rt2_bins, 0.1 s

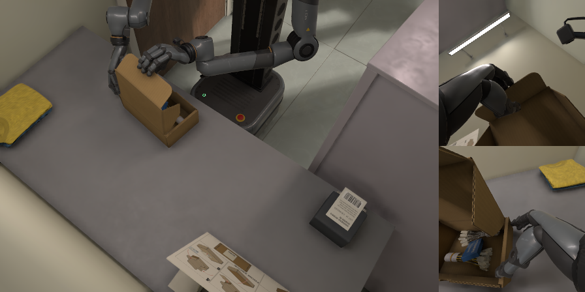R 565 -98 71, 0 70 -72, 90 -32 -30, 96, tips 17 -14 121, 29 104 124, 6 107 125, -18 107 121. L 574 10 234, 95 -18 -27, -26 4 -96, 32, tips 16 -23 124, 26 -72 124, 6 -71 125, -15 -70 120. Base. Camera 1022 601 1146, -37 -26 -89, -59 81 1

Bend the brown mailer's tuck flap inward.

0 128 128 128 128 128 128 22 128 128 128 128 128 128 128 128 128 128 128 128 120 129 131 129 143 128 134 128 128 128 128 130 129 128 129 128 128 128 129 128 128 128
